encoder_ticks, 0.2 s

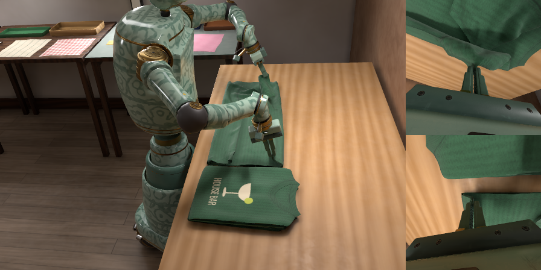R joints 83 58 -97 112 87 -81 165, 477 -275 61, 22 0 -97, -97 -14 -22, 5. L joints 81 58 -86 133 85 -99 119, 431 221 135, 38 -1 -93, -19 98 -9, 4. Torso joints 317. Base. Camera 523 -1519 993, -19 81 -56, 98 17 -10
2994,2704,947,3318,3036,1127,3928,5,2967,2713,1069,3567,3015,921,3403,4,317,0,0,2048

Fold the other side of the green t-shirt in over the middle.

2972,2723,946,3353,2963,1156,3942,7,2921,2729,1053,3600,2952,935,3481,6,317,0,0,2048
